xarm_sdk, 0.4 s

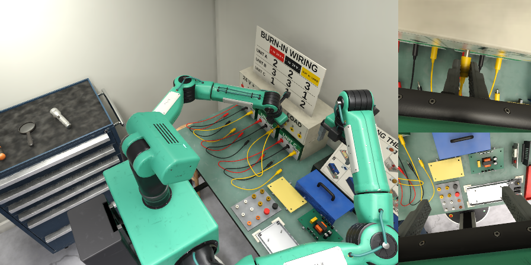R 644 -95 1216, 0 0 -100, 0 -100 0, 110. L 745 244 972, 40 1 -92, 1 -100 0, 14. Base. Camera 1 -417 2004, 29 60 -75, 86 -50 -7
right.set_servo_cartesian([644.3, -95.3, 1215.8, 179.9, 0.1, 0.0])
right.set_gripper_position(850)
left.set_servo_cartesian([745.1, 244.0, 972.2, -179.8, -23.7, 0.5])
left.set_gripper_position(105)
base.move(0.0, 0.0, 0.0)

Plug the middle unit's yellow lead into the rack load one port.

right.set_servo_cartesian([644.0, -95.3, 1215.9, 179.9, 0.1, 0.0])
left.set_servo_cartesian([760.6, 244.1, 973.4, -179.8, -23.8, 0.5])
left.set_gripper_position(61)
